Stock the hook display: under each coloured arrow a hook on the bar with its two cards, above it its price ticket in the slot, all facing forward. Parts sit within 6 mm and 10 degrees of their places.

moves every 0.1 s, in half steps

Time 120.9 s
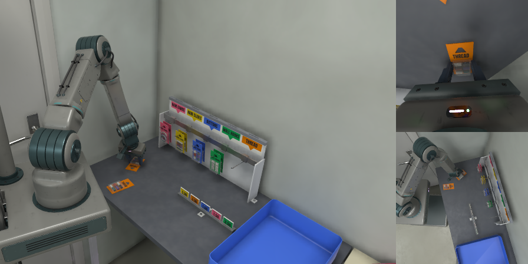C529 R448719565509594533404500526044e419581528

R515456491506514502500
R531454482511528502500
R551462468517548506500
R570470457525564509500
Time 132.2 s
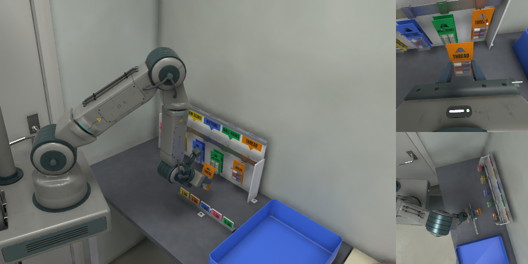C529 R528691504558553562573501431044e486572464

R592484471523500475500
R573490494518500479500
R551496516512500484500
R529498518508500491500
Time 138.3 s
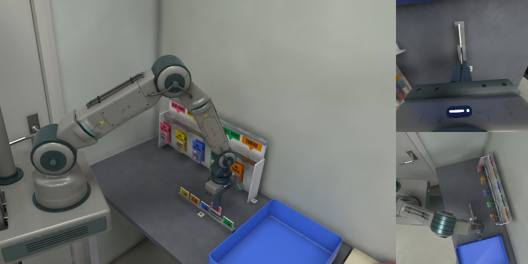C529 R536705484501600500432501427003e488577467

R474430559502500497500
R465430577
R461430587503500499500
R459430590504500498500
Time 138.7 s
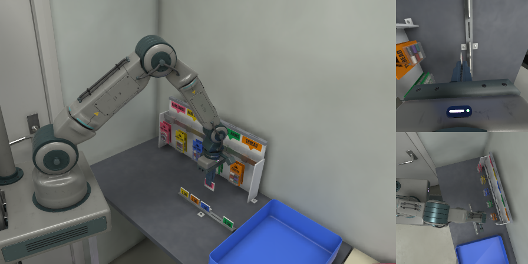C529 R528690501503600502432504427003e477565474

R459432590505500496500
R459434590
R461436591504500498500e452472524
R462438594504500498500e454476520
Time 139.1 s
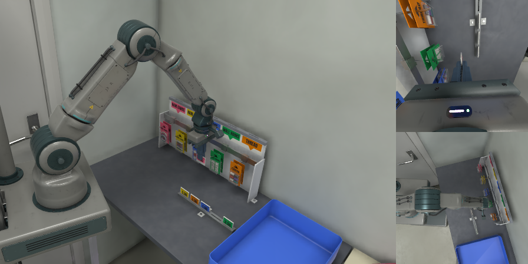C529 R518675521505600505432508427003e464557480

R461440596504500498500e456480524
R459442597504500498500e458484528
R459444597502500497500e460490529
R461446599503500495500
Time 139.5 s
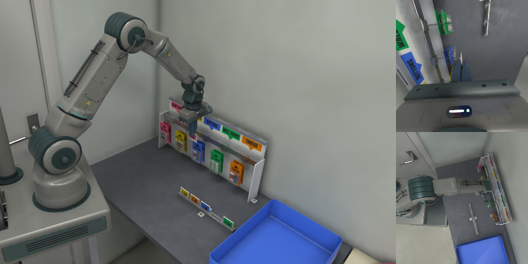C529 R509662542508599507432511428003e455554486

R462450601505500496500
R461452603504500498500
R461454603504500498500
R462456604505500496500
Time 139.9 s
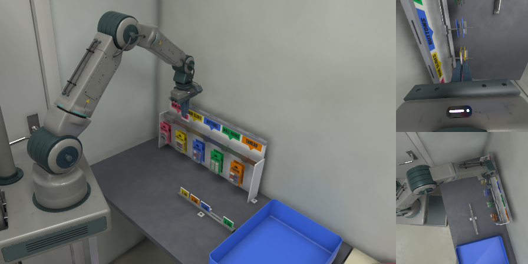C529 R500652565510599510432514428003e448555493

R461458606505500496500
R461462606505500496500
R462464604
R467470597504500498500
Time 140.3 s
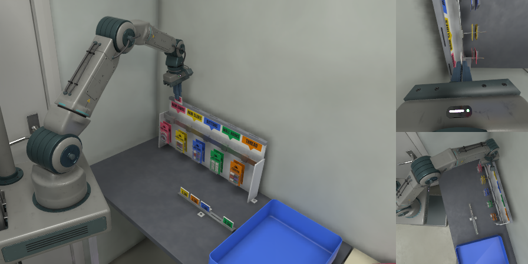C529 R491643588512598513432518429003e444561504

R482488584505500496500
R499508566
R513520544
R517524525501500498500
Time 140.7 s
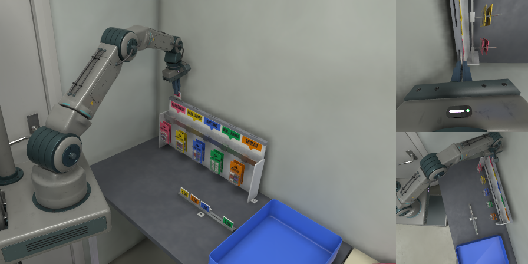C529 R491645600514598515432520429003e444571514

R511516512
hold
hold
R501498498
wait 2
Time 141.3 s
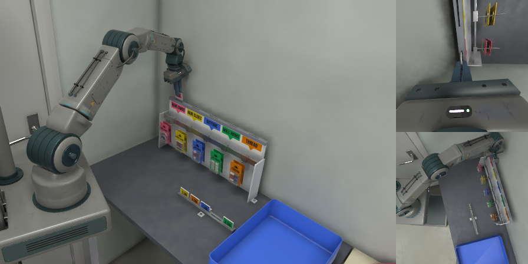C529 R492646601515598515433521429003e445573515

R501502498
R501506498500498500500
R501508498
R501508498
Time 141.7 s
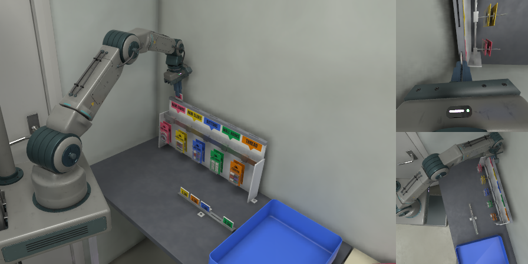C529 R492647601514598515433521429003e445573515

R502508501
R502510501
R502510501
R502508501
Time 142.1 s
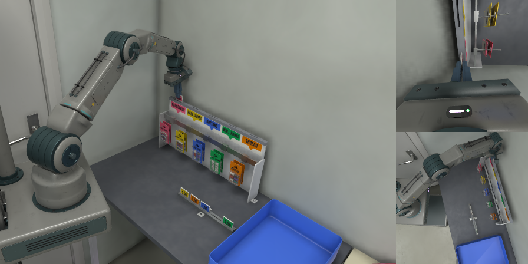C529 R493649601514598515433521429003e445574516

R502506501
hold
hold
hold
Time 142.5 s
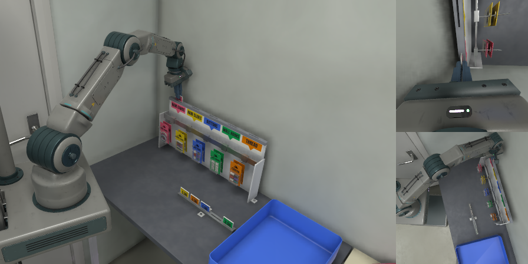C529 R493650601514598515433521429003e446574516

R500500500500500500510
R500500500500500500506
hold
hold
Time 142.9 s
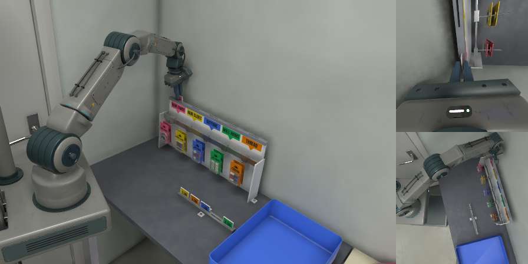C529 R493650602514598515433521429007e446574516

R500496500501500498500
R503490502505500496500
R504484505507500493500
R505482503507500493500
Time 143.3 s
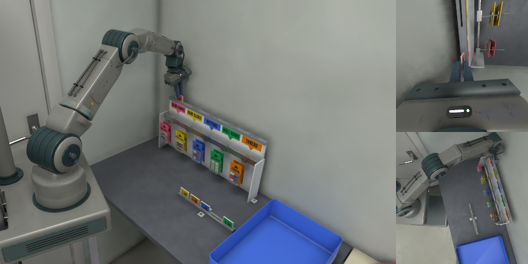C529 R493648602518597519434526429007e444573515

R503478502507500493500
R501474498506500494500
R487472487503500499500
R469474466494500506500
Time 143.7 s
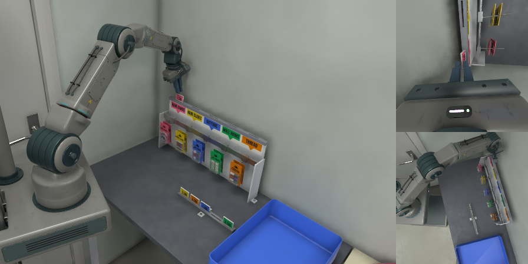C529 R492642600520596521435529430007e442568512

R464486449489500510519
R474504441489500510500
R491526428492500509500
R508548417493500507500e516472460
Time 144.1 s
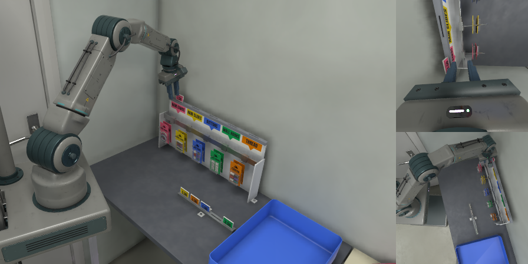C529 R488645586514598514433520428026e440560505

R518560407494500506500
R523564403495500504500
R522564402495500504500
R520564401494500506500
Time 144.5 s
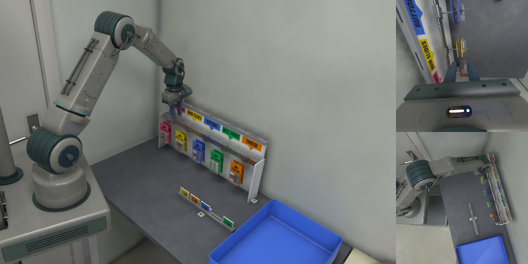C529 R493660565510599511433515428026e445556497

R522566402496500507500
R522566402495502504500
R522566402495502504500
R522564402495500504500
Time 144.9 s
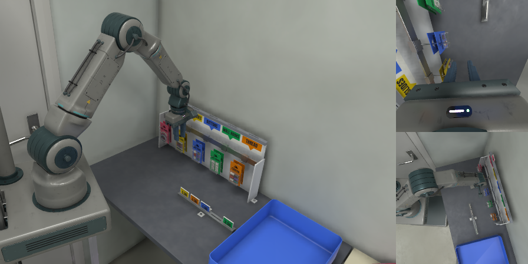C529 R498674544507600507432510428026e451555492

R522566402495500504500
R522566402495500504500
R522564402495500504500
R521564404494500506500
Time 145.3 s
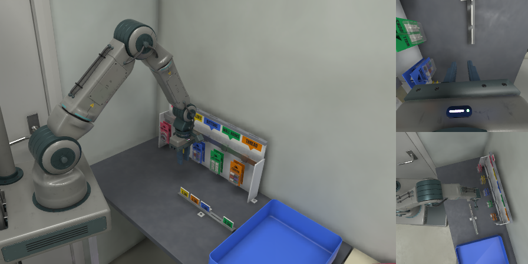C529 R503689523504600504432505427026e461559488

R519570415
R515578436497500505500
R507572459
R505554482497500501500
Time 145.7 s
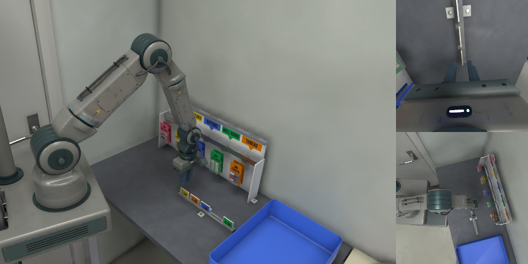C529 R506705510500600501431501427026e472567486

R502532494
R500514500
hold
hold
hold
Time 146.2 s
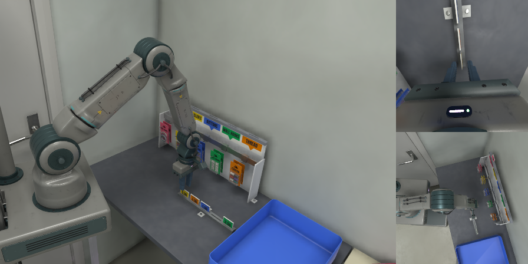C529 R506708510501600501431501427026e474570487

R499512502
R499524502499500502500e515520502
R502530501
R502528501
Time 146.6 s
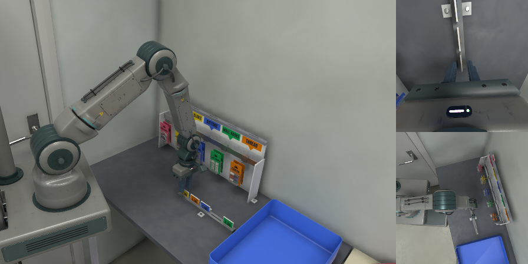C529 R506712510500600500431500427026e476574488

R500516500
R500504500500500500474
hold
hold
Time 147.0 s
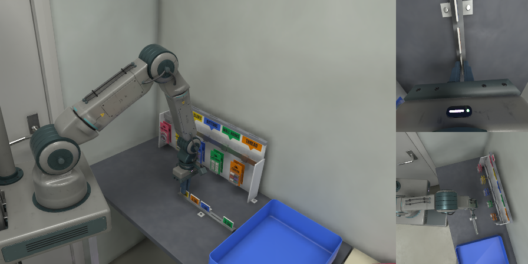C529 R506714510500600500431500427002e477575489

hold
R500498500
R500482500
R500462504
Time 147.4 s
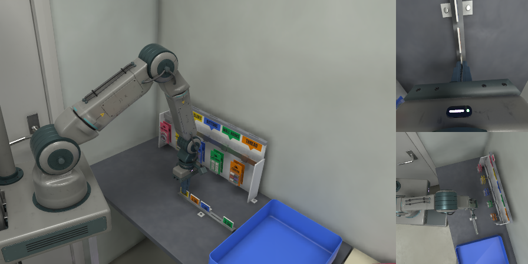C529 R506713510500600500431500427003e476574488

R499432521501500498500
R499410539504500498500
R500400557505500496500
R498402570505500496500
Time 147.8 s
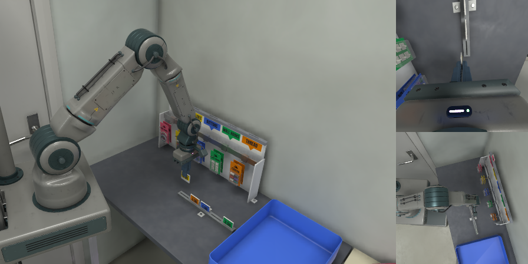C529 R506695518502600502431503427003e467563486

R500404578503500495500
R501406581503500495500
R501408584505500496500
R503410585506500494500
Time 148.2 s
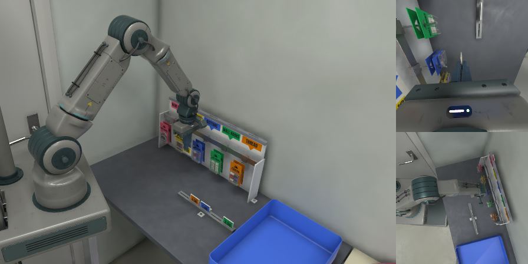C529 R505673536506600506432508427003e456556488

R504414588506500494500e477490507
R503416592506500494500
R505422596505500496500
R506426599506500494500
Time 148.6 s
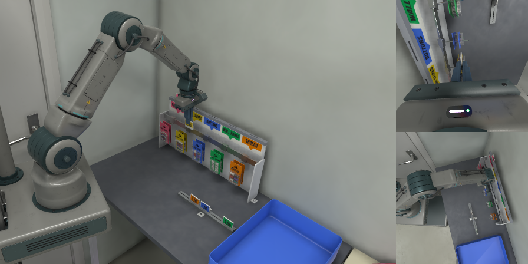C529 R506655556509599510432513428003e451555491

R506432599508500495500
R508440595508500495500
R514468582505500496500
R519496567503500495500
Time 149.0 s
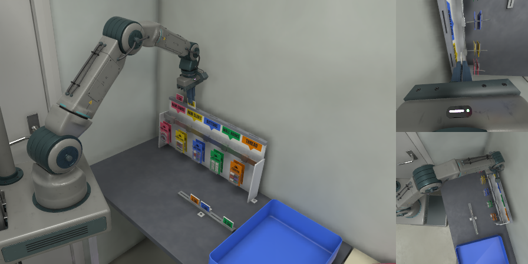C529 R507642576513598514432519429003e451561499

R522516544
R522522526
R514516511503500499500
R505506503
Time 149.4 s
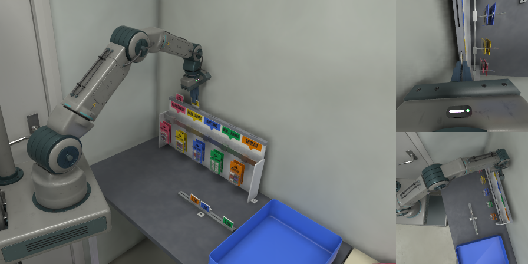C529 R511646583514598515433521429003e454567505

hold
hold
hold
R500504500498498499500
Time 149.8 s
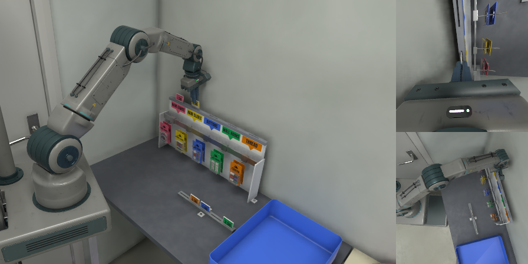C529 R511646583514598515433521429003e454567504

R501508498
R503510499
R503510499
R502510501500498500500
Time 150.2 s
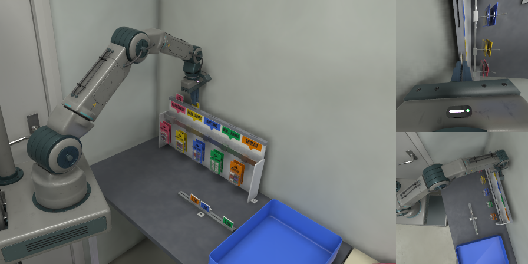C529 R512648583515598515433521428003e454568505

R502510501
R502510501
R502508501
R500506500
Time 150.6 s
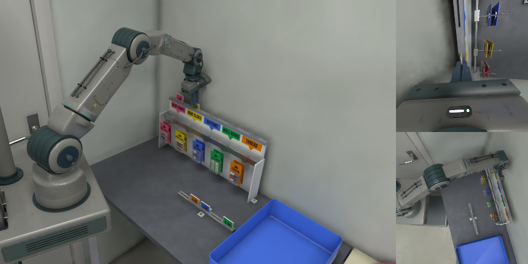C529 R512650583515598515434521428003e455569505

hold
R500500500
hold
hold
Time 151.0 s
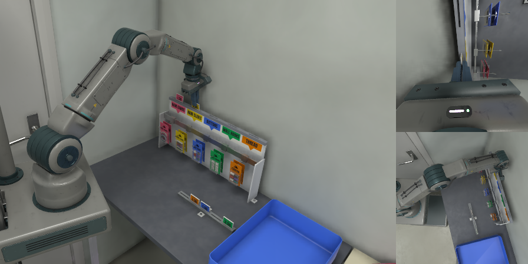C529 R512650583514598515434521428003e455569505

hold
hold
hold
R500500500500500500510
R498500499500500500506
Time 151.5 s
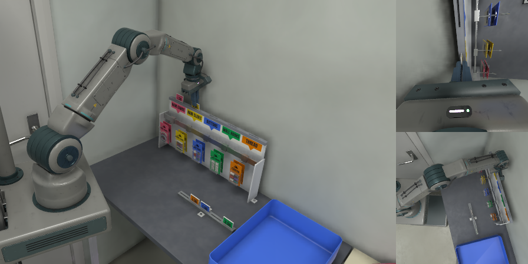C529 R512650583514598515434521428010e455569505

hold
R500500500
hold
R503494502502500497500
R505488503507500493500
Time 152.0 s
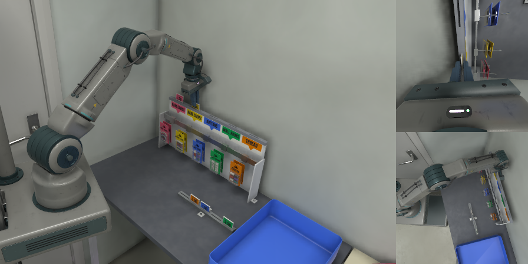C529 R512649584515598515434522428007e454568505

R504484505508500491500
R504480505508500491500
R500476500506500494500
R494470491504500498500
